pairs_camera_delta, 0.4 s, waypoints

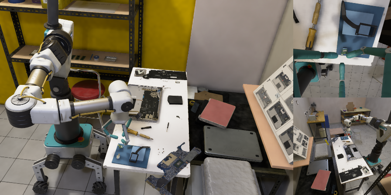R -121 209 1213, -4 80 60, -53 49 -69, 24, tips 0 -18 168, 16 9 167, -16 9 167. Camera 1668, 4 -81 -59

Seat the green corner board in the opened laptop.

position x=-2 y=+30 z=+7 rotation rx=+0.2 ry=-5.1 rz=-3.8 grip=+1 thumb thumb_x=+0 thumb_y=+0 thumb_z=+0 index index_x=+0 index_y=+0 index_z=+0 middle middle_x=+0 middle_y=+0 middle_z=+0
